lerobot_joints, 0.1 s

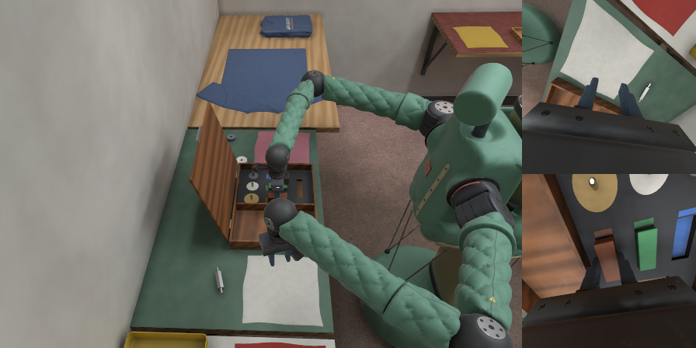R joints 92 32 -91 108 -89 89 -104, 712 -14 47, 1 0 -100, 1 -100 0, 29. L joints 132 61 -123 111 -71 87 -26, 695 379 201, 0 0 -100, 94 34 0, 38. Torso joints 499. Base. Camera 689 1015 1189, 6 -71 -70, -100 -5 -3
{"right_j1.pos": 91.8, "right_j2.pos": 31.5, "right_j3.pos": -90.7, "right_j4.pos": 108.3, "right_j5.pos": -89.3, "right_j6.pos": 89.5, "right_j7.pos": -103.8, "right_grip.pos": 27, "left_j1.pos": 131.8, "left_j2.pos": 60.7, "left_j3.pos": -123.2, "left_j4.pos": 111.1, "left_j5.pos": -71.0, "left_j6.pos": 86.9, "left_j7.pos": -26.1, "left_grip.pos": 35, "t1.pos": 498.6, "forward.pos": 0.0, "left.pos": 0.0, "turn_left.pos": 0.0}

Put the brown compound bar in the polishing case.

{"right_j1.pos": 91.6, "right_j2.pos": 31.5, "right_j3.pos": -90.8, "right_j4.pos": 108.2, "right_j5.pos": -89.5, "right_j6.pos": 89.4, "right_j7.pos": -104.1, "right_grip.pos": 17, "left_j1.pos": 131.8, "left_j2.pos": 60.7, "left_j3.pos": -123.2, "left_j4.pos": 111.1, "left_j5.pos": -71.0, "left_j6.pos": 86.9, "left_j7.pos": -26.1, "left_grip.pos": 35, "t1.pos": 498.6, "forward.pos": 0.0, "left.pos": 0.0, "turn_left.pos": 0.0}
